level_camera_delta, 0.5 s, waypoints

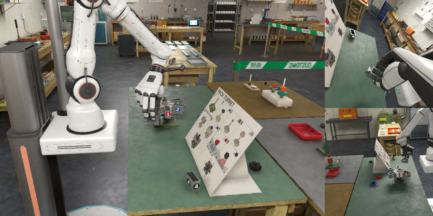R -35 487 1103, 0 100 -1, -39 -1 -92, 23, tips 21 45 176, 33 89 178, 9 90 177, -14 60 80, -31 59 72. Base. Camera 1489, 0 38 92, 100 -1 0

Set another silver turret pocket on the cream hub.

R495475585501428500485t504536486i497481494m498482493r500500500l501500500 B500500500
